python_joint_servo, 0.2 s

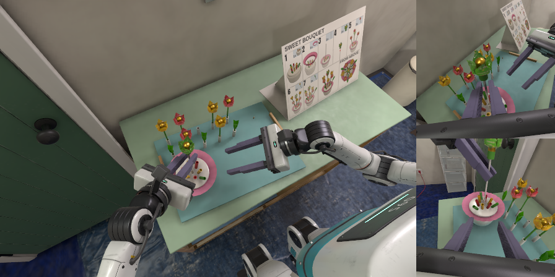R joints 24 9 -44 117 -144 70 -8, 424 125 136, 35 75 -56, 91 -42 0, 60. L joints 29 89 -38 123 -70 32 -32, 467 240 206, 53 -63 -57, -77 -64 -1, 16. Torso joints 354. Camera 224 293 765, 43 -20 -88, -46 -89 -2
right.servo_j([0.411, 0.157, -0.761, 2.042, -2.520, 1.223, -0.135])
right.gripper.move(0.060)
left.servo_j([0.512, 1.553, -0.656, 2.144, -1.217, 0.562, -0.559])
left.gripper.move(0.016)
torso.move(0.354)

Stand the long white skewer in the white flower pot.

left.servo_j([0.511, 1.559, -0.656, 2.146, -1.208, 0.560, -0.565])
